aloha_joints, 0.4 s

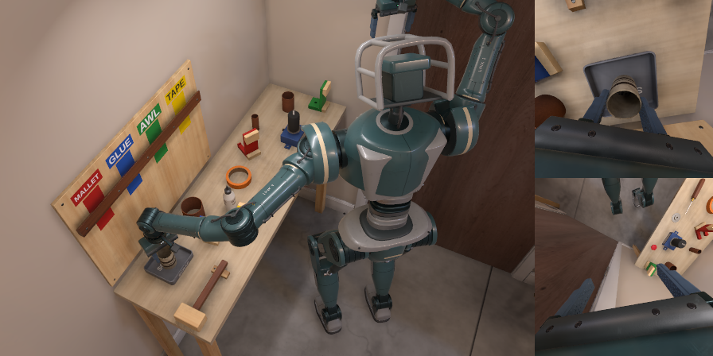R joints 153 24 -120 82 144 -102 47, 395 -133 504, 0 0 -100, 0 100 0, 110. L joints 94 128 -110 72 -87 73 148, 18 735 69, 1 0 -100, -42 91 0, 52. Torso joints 406. Base. Camera -795 513 1421, 60 -10 -79, -23 -97 -4
[1.646, 2.243, -1.915, 1.256, -1.515, 1.275, 2.590, 0.47, 2.676, 0.417, -2.102, 1.425, 2.519, -1.774, 0.827, 1.00, 0.406, 0.000, 0.000, 0.000]

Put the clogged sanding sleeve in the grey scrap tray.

[1.646, 2.244, -1.917, 1.254, -1.515, 1.273, 2.586, 0.60, 2.676, 0.416, -2.102, 1.424, 2.519, -1.774, 0.827, 1.00, 0.405, 0.000, 0.000, 0.000]
